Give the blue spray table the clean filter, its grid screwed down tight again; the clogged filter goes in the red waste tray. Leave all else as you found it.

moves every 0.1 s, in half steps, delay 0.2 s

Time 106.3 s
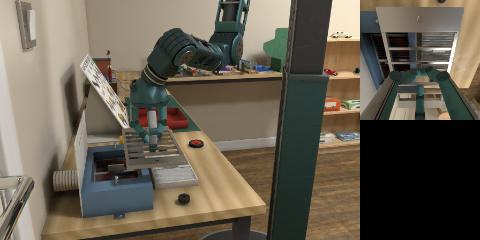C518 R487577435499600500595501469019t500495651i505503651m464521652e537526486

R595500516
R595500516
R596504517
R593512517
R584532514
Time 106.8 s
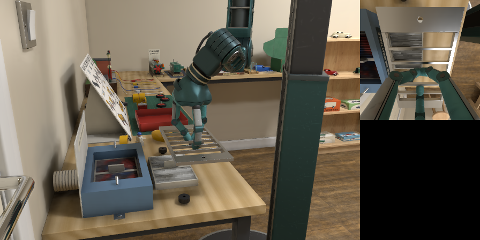C518 R513577439499600500595501469019t500495651i505503651m464521652e547529497

R570554512
R547574508
R525582504
R510568503
R503546500
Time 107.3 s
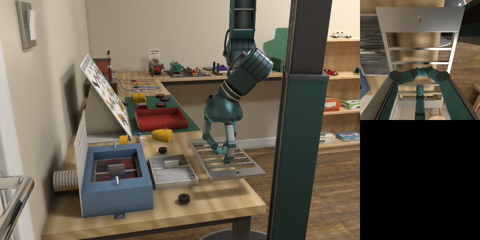C518 R529593442499600500595501469019t500495651i505503651m464521652e549530502

R502528499
R500518500
R500508500
hold
hold
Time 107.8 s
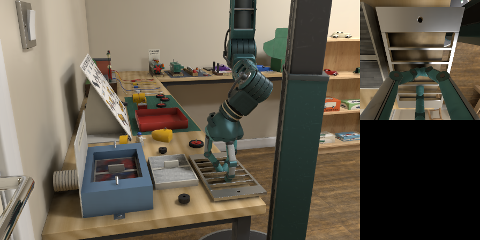C518 R529601442500600500595500469019t500495651i505503651m464521652e549530501

R500500500t500517488i475486478m529483489
Rt500489501i509505501m487508500
Rt500490501m482511499
Rm481511499
Ri507504501m490506499
Ri502501501m502499501
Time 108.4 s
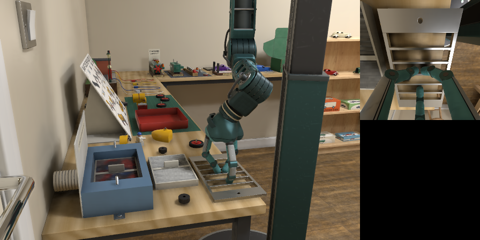C518 R529601442500600500595500469041t500485652i512507652m450529652e549530501

Rm512493501
hold
hold
hold
hold
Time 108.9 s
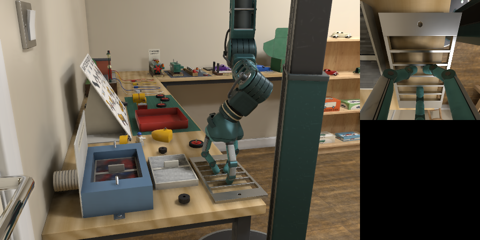C518 R529601442500600500595500469037t500484652i514508653m458525652e549530501

R498490501
R497478500
R486466498
R467458494
R436458489
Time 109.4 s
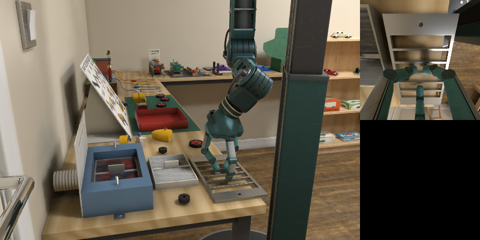C518 R527596442500600500595500469036t500484652i514508653m459524652e549530502

R407464483
R390468480
R387472480
R388472481
R388474481
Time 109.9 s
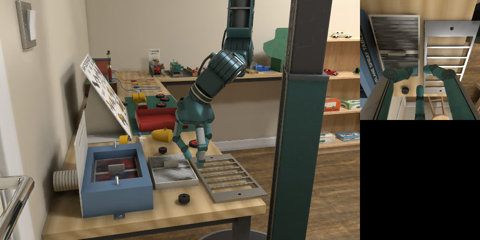C518 R504587438500600500595500469036t500484652i514508653m459523652e544529494

R390474480
R387472480
R388474481
R393482481
R416498486
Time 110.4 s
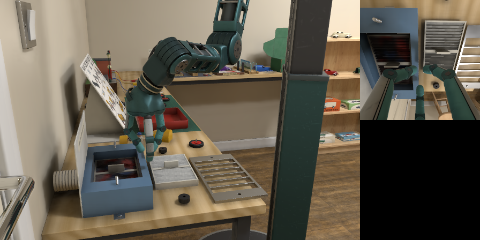C518 R473580433500600500595500469036t500484652i514508653m459523652e529523480

R443510492
R472510495
hold
hold
hold
